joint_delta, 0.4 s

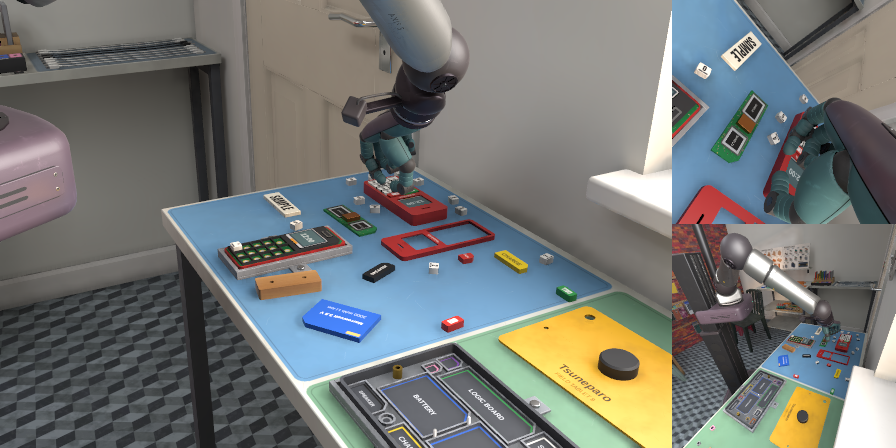R joints 54 68 39 80 4 36 -109, 591 -165 59, 17 -7 -98, 43 90 1, 9, tips 18 30 106, 18 64 108, 6 43 74, -10 40 66, -21 40 59. Torso joints 746. Base. Camera -260 -647 450, 76 51 -41, 56 -83 0

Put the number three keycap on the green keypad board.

R399618480169479671511501t500500500i500500500m500500500l499500499 B500500500
